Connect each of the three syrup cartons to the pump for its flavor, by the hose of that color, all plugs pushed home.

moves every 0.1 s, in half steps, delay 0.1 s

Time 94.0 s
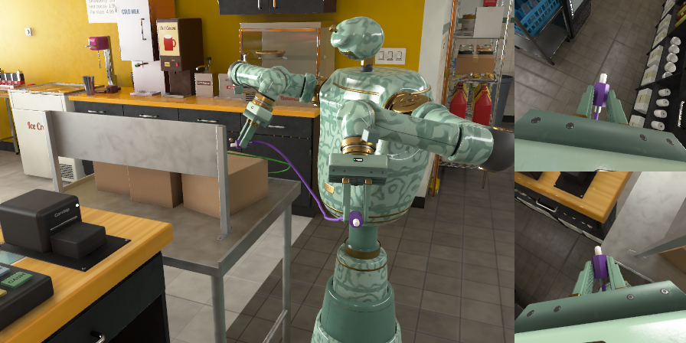C520 R483600579450586485472500596025e483555654 L543600441488577437402500518023e620574472

hold
hold
hold
B500499500
B498497500
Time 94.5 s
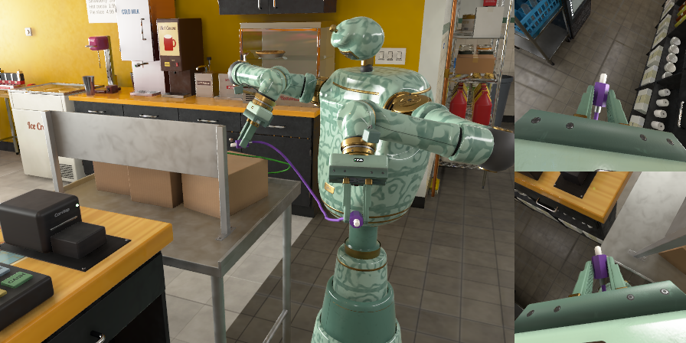C520 R483600579450586485472500596025e483555654 L543600441488577437402500518023e620574472

B495493500
B492488500
B489483500
B486479499
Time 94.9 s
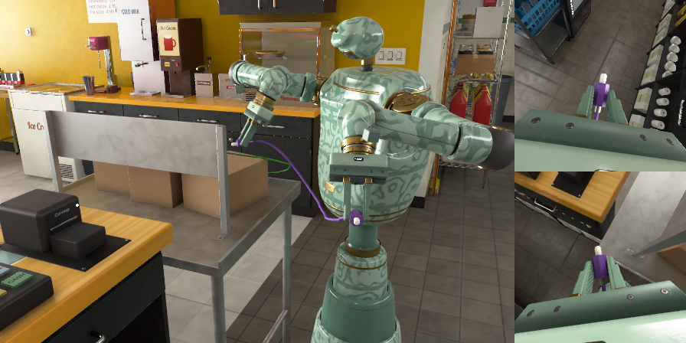C520 R484600583450586486472500596025e484555657 L544600445488577437402500518023e621574476

B483475499
B481471499
B479468500
B477465500
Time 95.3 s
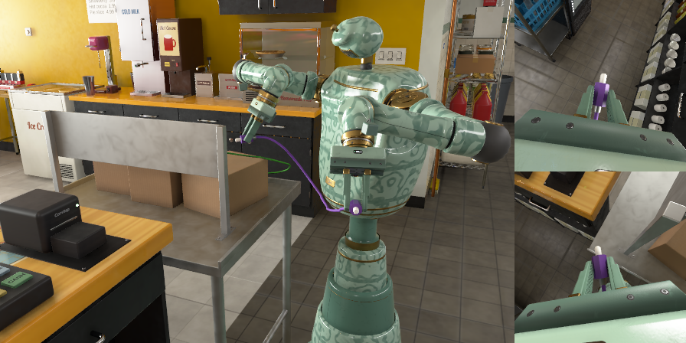C520 R487600596450586486472500596025e486555669 L546600458488577437402500518023e623574487

B475462499
B473460499
B472458499
B471456499
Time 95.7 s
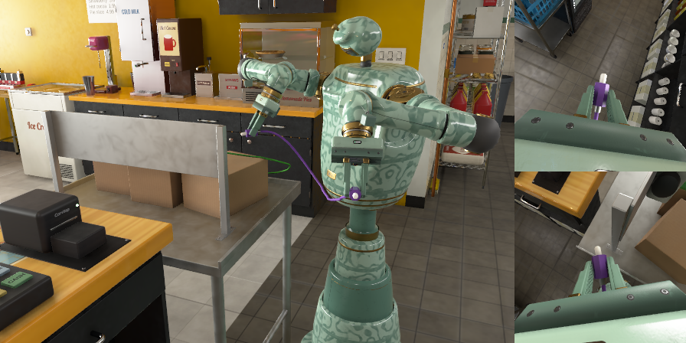C520 R491600615450586486472500596025e490555688 L550600477488577437402500518023e626574505

R502498501 B470454499
B469453499
B468452499
B468451499
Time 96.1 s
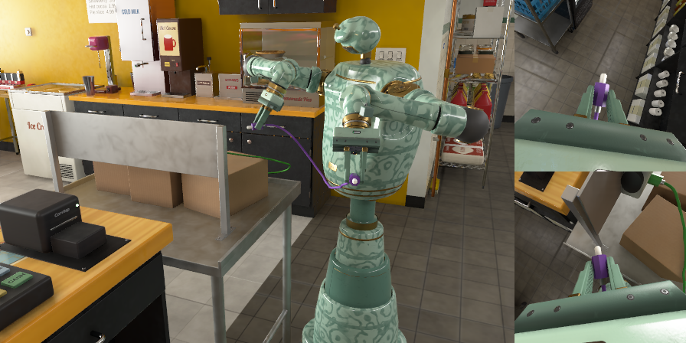C520 R495600638450586486472500596025e495555710 L554600499488577437402500518023e631574527

B468451499
B469453499
B469454499
B470455499
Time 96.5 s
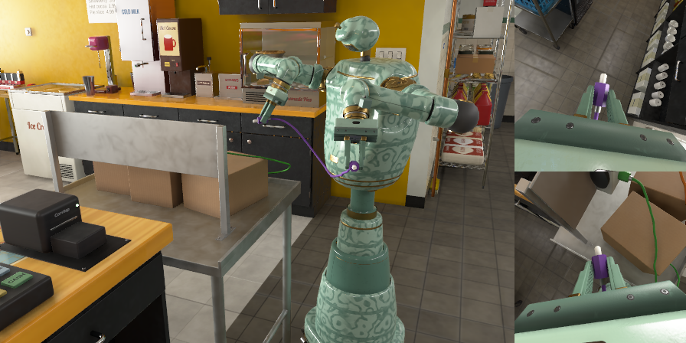C520 R500600662450586486473500596025e501555734 L559600523488577437402500519023e635574551

B472457499
B474460499
B475462500
B476464500
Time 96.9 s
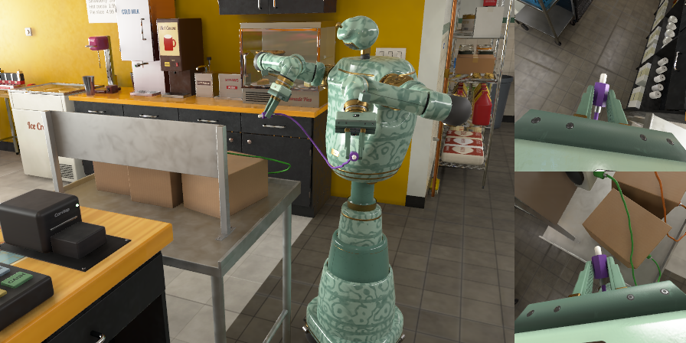C520 R505600683450586486473500596025e505555755 L563600544488577437402500519023e640574571

B479468499
B481472499
B483475499
B486478500
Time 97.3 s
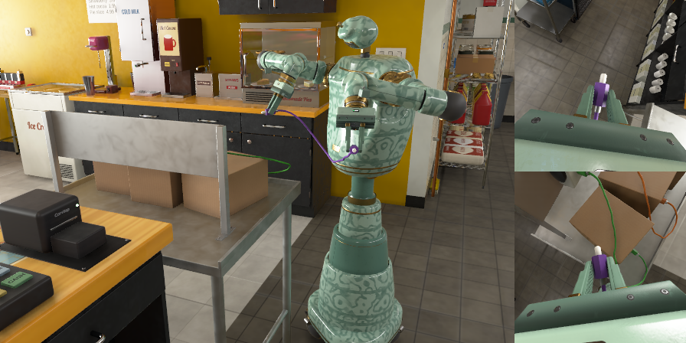C520 R508600698450586486473500596025e509555771 L567600559487577437402500519023e643574587

B489483500
B492488500
B494492499
hold
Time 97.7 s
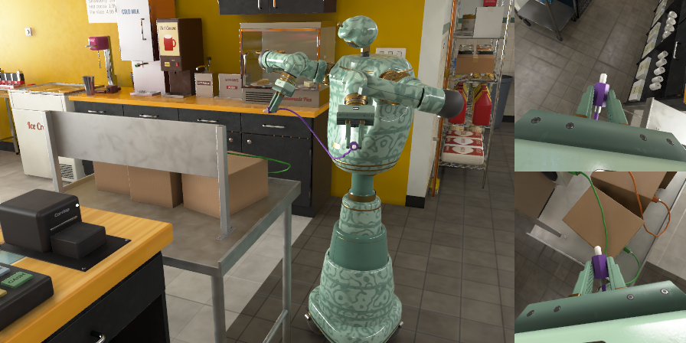C520 R510600706450586486473500596025e511555780 L568600567487576437402500519023e645574596

B499495501
B500487504
B500476506
B500466508
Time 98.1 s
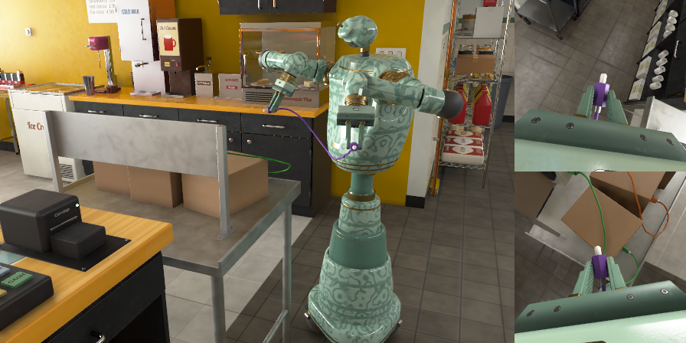C520 R510600707450586486473499596025e510555783 L568601569488577437402499519023e645574599

B500458510
B500451512
B501446514
B501442515
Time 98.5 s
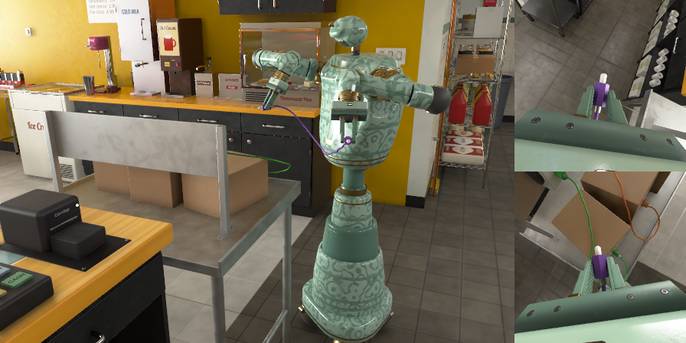C520 R504600722451586484470500595025e503555795 L567600586490577437401500516023e643574616

B500441515
B500443514
B500446513
B500452512
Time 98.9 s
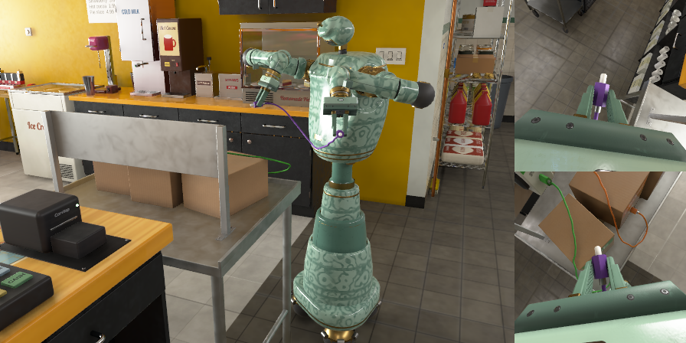C520 R495600741451586482466500594025e492555813 L564600607492576436401500511023e639574639

B500459510
B500468508
B500479505
B500489503
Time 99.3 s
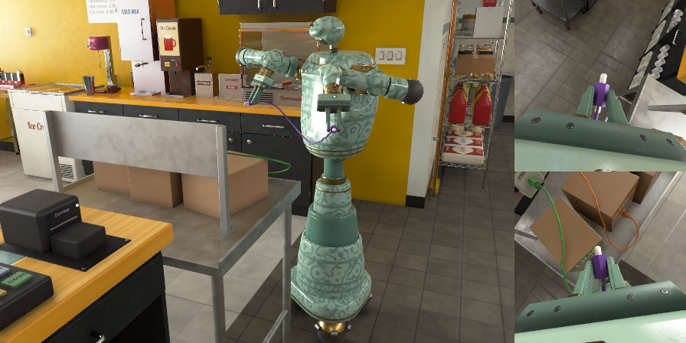C520 R489600752452586481463500593025e483555825 L562599620494576436400500509023e636574656

B501496501
B503497500
B505494500
B507489501
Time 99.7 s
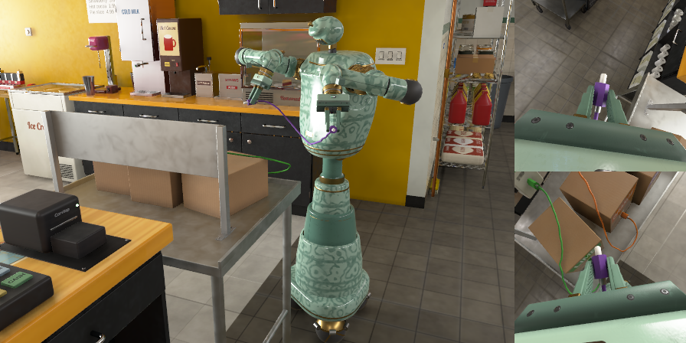C520 R488600752452586481463500593025e481555827 L561600621494577436400499508023e634574659

B510486501
B512482501
B514479501
B517476502
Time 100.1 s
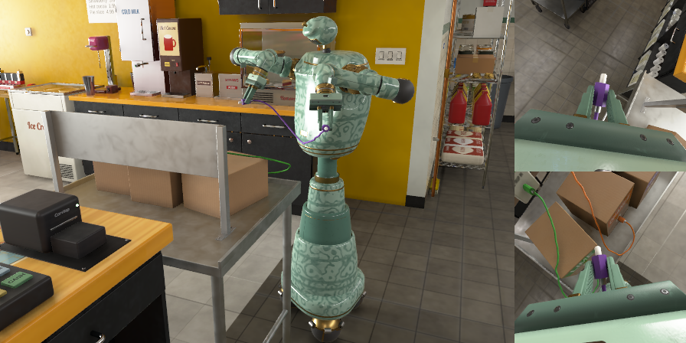C520 R482600756452586481463500593025e475555830 L555600625494577436400500508023e629574662

B519474502
B521471502
B522468503
B524466503
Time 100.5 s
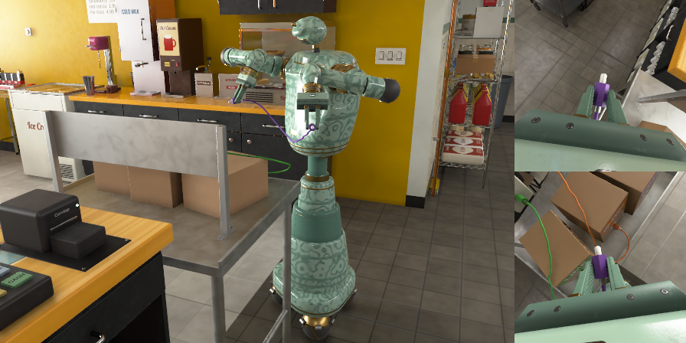C520 R469600762452586480462500593025e464555836 L543600631495577436400500508023e618574669

B526463503
B527461503
B529459503
B530458503
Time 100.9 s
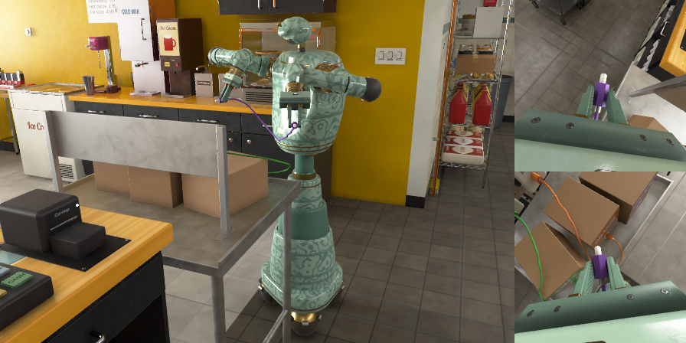C520 R453600770452586480461500592025e447555843 L528600639495577436400500507023e603574678

B531456503
B532454504
B533453504
B533453503
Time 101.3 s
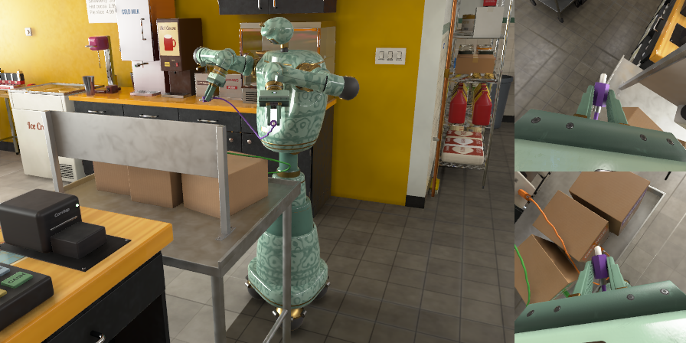C520 R433600779452586480460500592025e427555852 L510600649496577436400500506023e584574688

B533453503
B533453504
B534452504
B534453503
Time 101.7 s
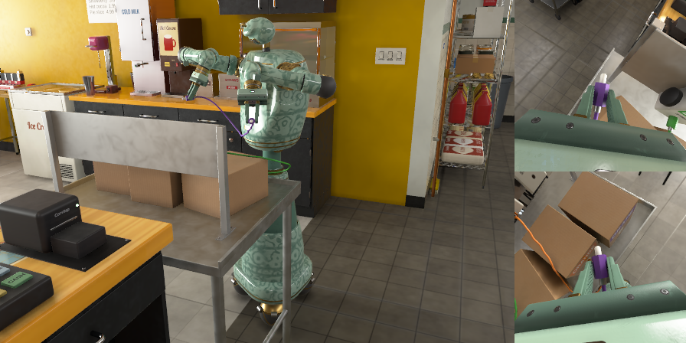C520 R412600789453586479459500591025e405555862 L490600660497577436400500505023e564574699

B533453503
B532454504
B531455504
B531457503
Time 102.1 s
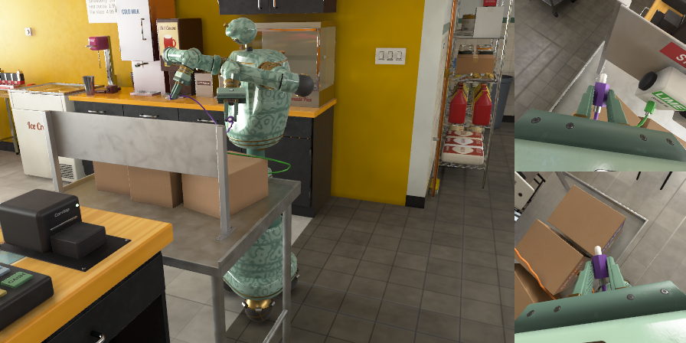C520 R391600798453586479458500591025e383555871 L470600670498577436400500504023e544574710

B530457503
B528459503
B527462503
B526464503
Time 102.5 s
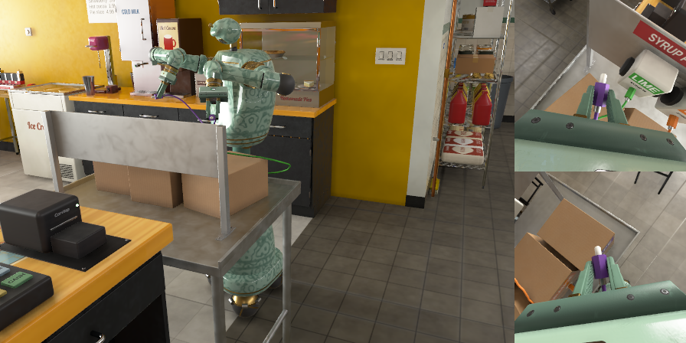C520 R372600806453586478458500591025e363555879 L452600679498577436400500503023e526574720

B524466503
B521469502
L502498501 B520472502
B518474502
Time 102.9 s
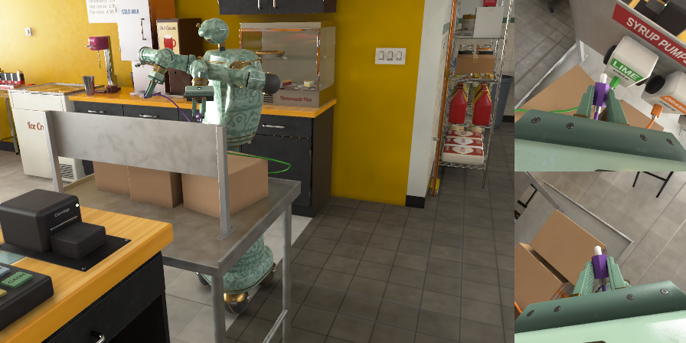C520 R357600812453586478457500590025e347555886 L438600686499577436400500502023e511574727

B516477502
B514480501
B512484501
B509487501
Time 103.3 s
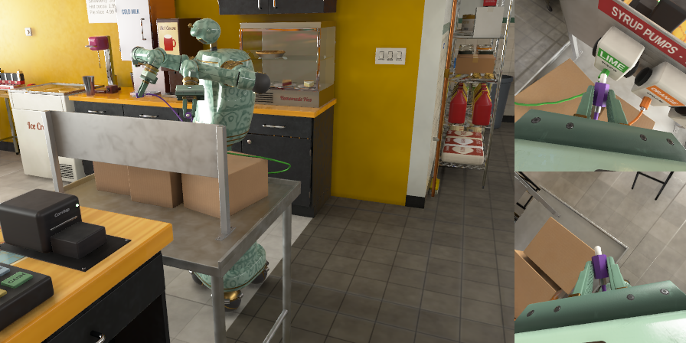C520 R347600817454586478457500590025e336555890 L429600690499577436400500502023e501574733

B506491501
B504494501
hold
hold
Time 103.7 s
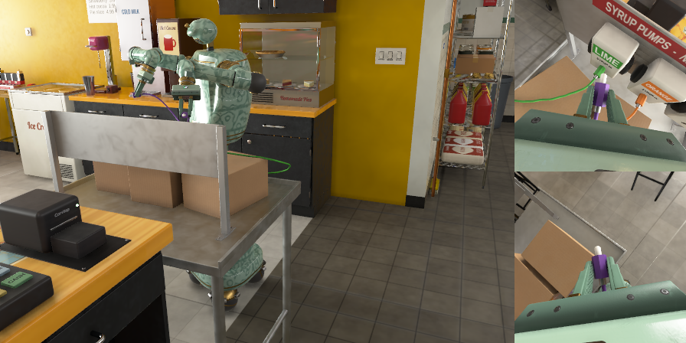C520 R344600818454586477456500590025e332555892 L426600692499577436400500501023e496574735

hold
hold
hold
hold
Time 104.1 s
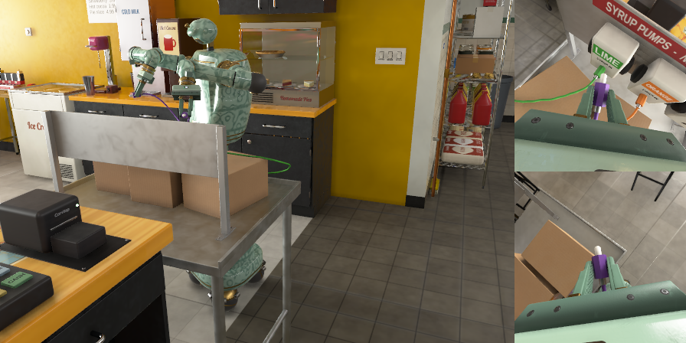C520 R344600818453586477456500590025e331555892 L426600692499577436400500501023e496574735

R509518502 L484504507
R519540502500498500500 L466510516500502500500
R530564501500492500500 L443520526500506500500
R538580500500484500500 L425526532500512500500
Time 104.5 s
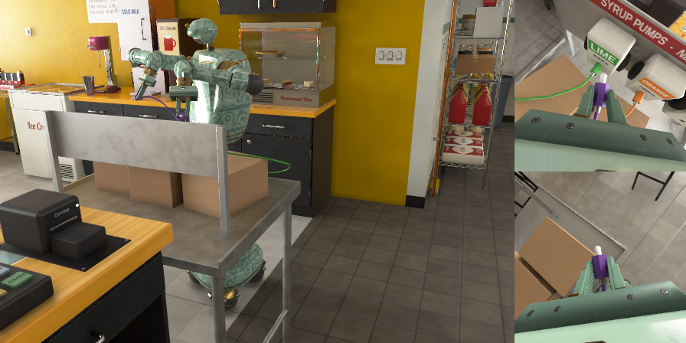C520 R346606818453585477455500589025e331556891 L421601694498577436400500502023e493575734

R547590499499474502500 L413532535501520498500
R551594497497466500500 L409534537503526500500
R552594499497462500500e497602503 L409536537503528500500
R551592500496462502500e502604510 L409536537502528501500
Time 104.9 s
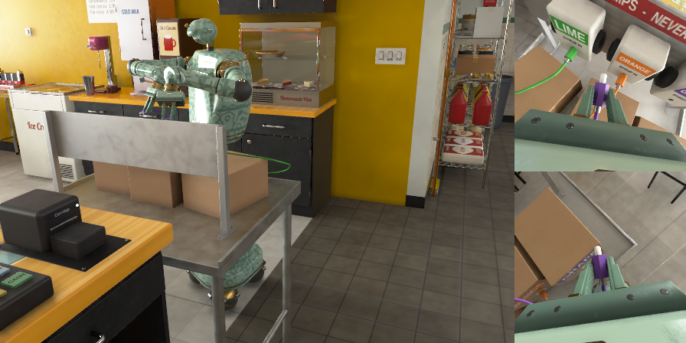C520 R356624817459585468439500579025e330570888 L403608701490578438401500517023e481581731

R547594502496462502500e507600516 L409536537502530501500
R543596501497464500500e510594523 L410538538503528500500
R537600499497464500500e513586528 L413538541507524498500
R528600494496464502500 L413536541512518494500
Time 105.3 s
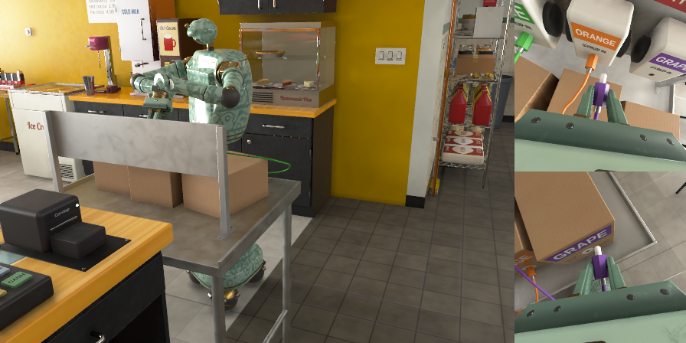C520 R366644817468584456420501560025e331591891 L384616708479579442407501536023e468588731

R519602489497466503500 L413534541516510493500
R511602483499470502500 L416536538518504491500
R506600477498480499500 L419538530513502493500
R504592475498490499500 L424538521
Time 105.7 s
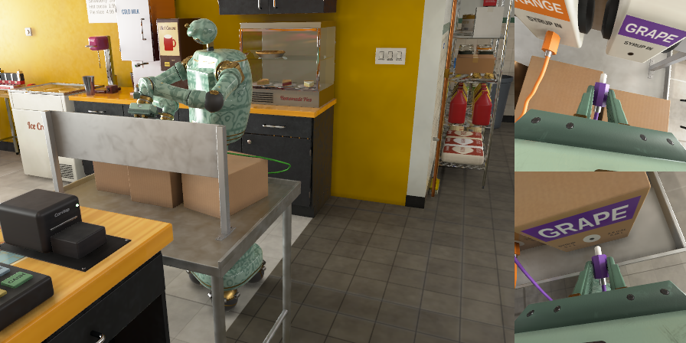C520 R370666815477583449409500540025e335605895 L367625716480586453409502542023e450593734

R504572480 L443534510
R501552486 L462528503500500500500
R499526492 L483514499
R500510497
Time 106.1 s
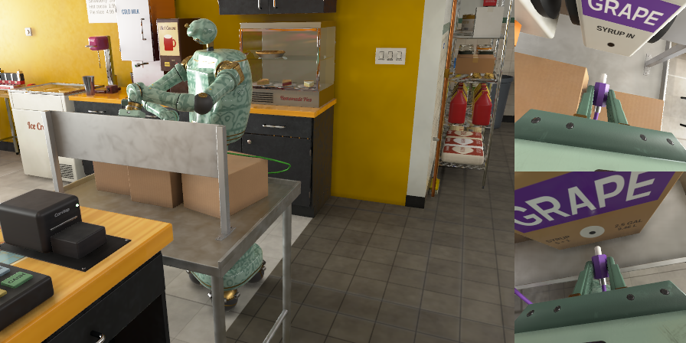C520 R371680811479583448408501538025e339612894 L356631718481587455409502542023e437596739

hold
hold
hold
hold
R499500492 L496498492
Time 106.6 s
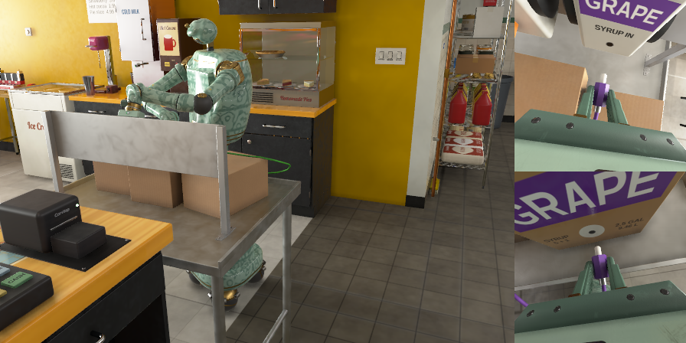C520 R371680811479583448408501538025e339613894 L355632718481587455409502542023e437596739

R498504483499498502500 L492496481
R498504478 L487496472499498502500
R496502476 L486496466
R495500478 L486496466
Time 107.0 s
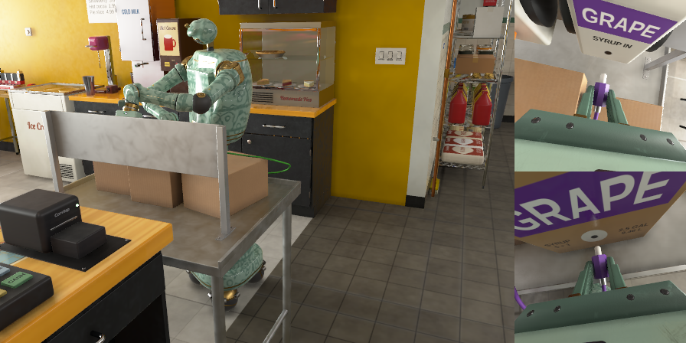C520 R370681807479583448407500537025e340613891 L353631714481587455409502541023e435596740

R495500483 L488496470499500502500
R496500489 L490498477
R496498492 L491498482
R496498492 L494498488
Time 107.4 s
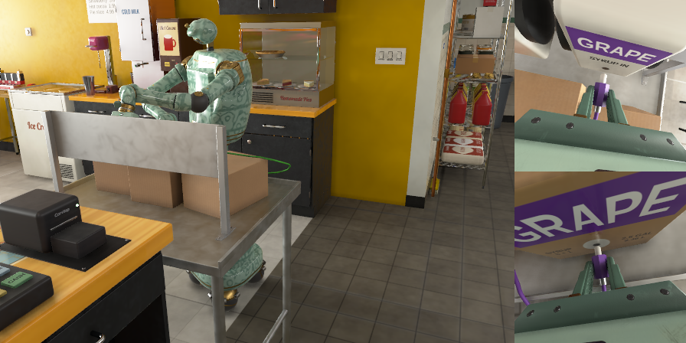C520 R369681804479583448407500537025e341613889 L351631708481587454409502541023e433595741

R498498490 L496498492
R498500490 L496498492
R496498489497498500500 L496498492
R493498484 L496498489
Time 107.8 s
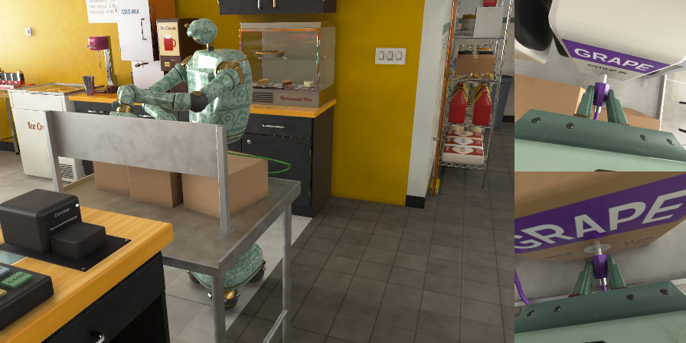C520 R368681802479583448407500537025e341612887 L350631706481587454409502541023e431594741

R490498477 L496498486
R489498473 L492498481499500502500
R487498472496500502500 L490498474
R487498469 L487498472495500503500
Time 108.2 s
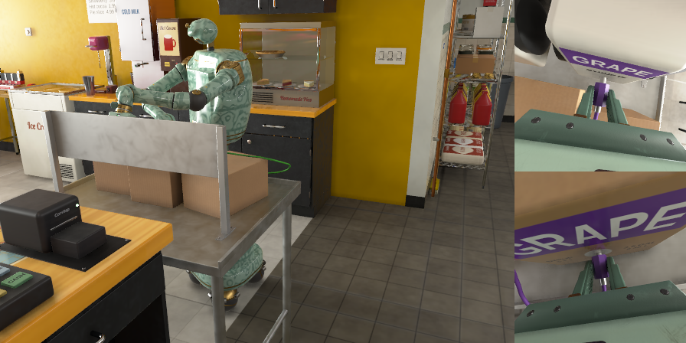C520 R367681800480583447407501537025e341612886 L349631704481587455409502541023e430593742

R485500467495498503500 L487498469493500502500
R485500465 L487498469
R485500465493498502500 L486498466493500505500
L485498465
